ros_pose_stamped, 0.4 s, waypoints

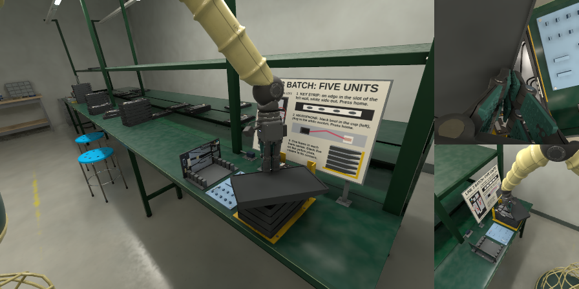R 721 -394 165, -11 -9 -99, 72 67 -14, 3. Camera 192 -614 503, 71 57 -41, 59 -80 -9
pose: {position: {x: 0.7212, y: -0.3943, z: 0.1649}, orientation: {x: -0.398, y: -0.914, z: 0.063, w: 0.032}}
gripper: {position: 0.0028}

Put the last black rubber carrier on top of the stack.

pose: {position: {x: 0.7210, y: -0.3486, z: 0.1651}, orientation: {x: -0.200, y: -0.977, z: 0.065, w: 0.021}}
gripper: {position: 0.0000}
